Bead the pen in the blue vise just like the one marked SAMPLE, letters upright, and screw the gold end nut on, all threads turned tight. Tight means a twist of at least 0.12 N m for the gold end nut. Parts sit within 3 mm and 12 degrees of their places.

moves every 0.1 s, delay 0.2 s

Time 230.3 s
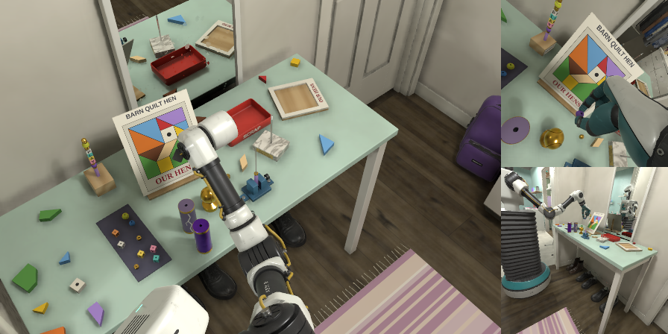C551 R463757467500600500435500576002t515534625i516557625m507545564r490541557l478541552e510751390

R550481509
R550482509500502500500
R548482508500502500500
R539486505
R528488504500501500500
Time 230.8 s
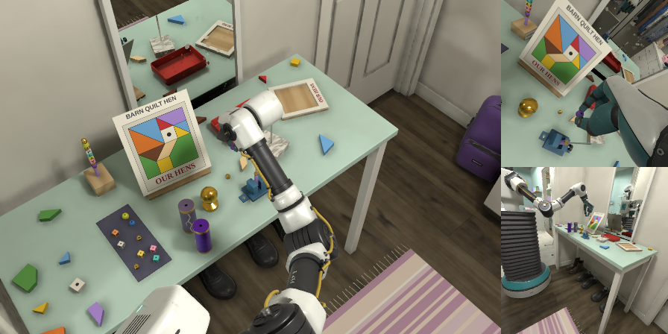C551 R489748473500600500438500578002t515534625i516557625m507545564r490541557l478541552e535739393

R514494501
hold
hold
hold
hold
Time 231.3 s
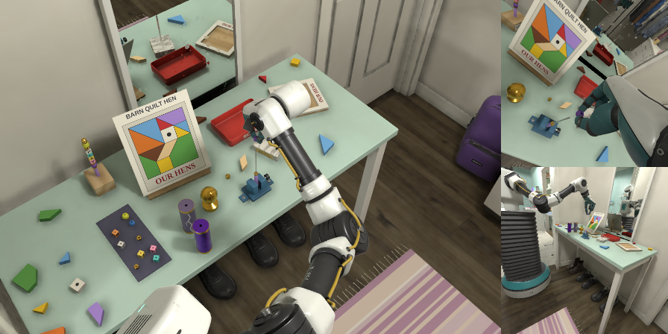C551 R499744475500600500439500579002t515534625i516557625m507545564r490541557l478541552e542735392

R500500498
R500502497
R499504497
R499504497
R499504497
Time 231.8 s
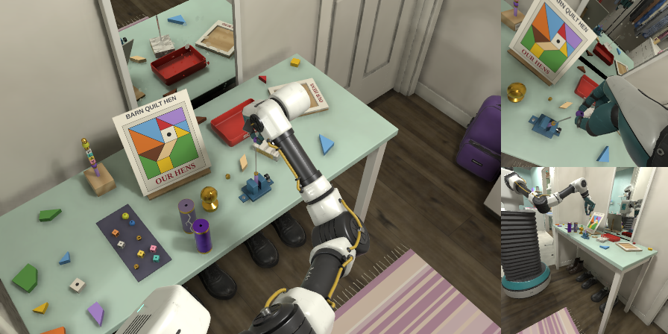C551 R499746474500600500439500579002t515534625i516557625m507545564r490541557l478541552e543735392

R500504497
R500504496
R499504497
R499503498
R500504498
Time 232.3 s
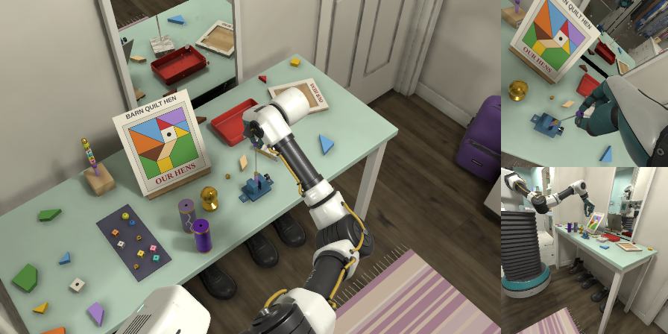C551 R499749474500600500439500579002t515534625i516557625m507545564r490541557l478541552e545736390

R500504498
R500504498
R500504499
R500502499
hold
